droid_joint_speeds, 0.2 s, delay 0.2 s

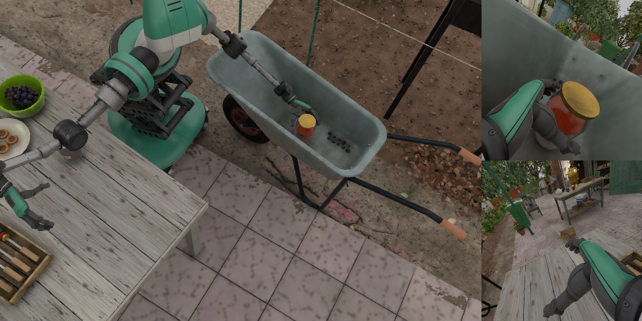R joints -3 75 123 41 65 -114 -3, 226 -759 936, 56 59 -58, 72 -69 0, 96, tips 15 -25 115, 21 119 116, 4 119 117, -13 120 114, -28 115 94. L joints 57 25 -39 29 -6 22 119, 746 296 464, 55 -71 -43, -80 -60 -2, 96, tips 16 23 116, 22 -112 120, 5 -113 121, -12 -110 119, -28 -104 102. Torso joints 61. Camera 987 -935 2331, -20 42 -89, 86 51 5

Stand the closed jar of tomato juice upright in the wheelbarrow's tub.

[0.00, 0.00, 0.00, -0.01, 0.00, 0.01, -0.01, 0.00, 0.000, 0.000, 0.000, 0.000, 0.000, 0.000, 0.000, 0.000, 0.000, 0.000, 0.000, 0.000, 0.000, 0.000, 0.000, -0.30, 0.55, -0.04, 0.88, 0.10, -0.34, 0.23, 0.00, 0.001, -0.006, 0.005, 0.000, 0.000, 0.000, 0.000, 0.000, 0.000, 0.000, 0.000, 0.000, 0.001, -0.003, -0.005, 0.000]
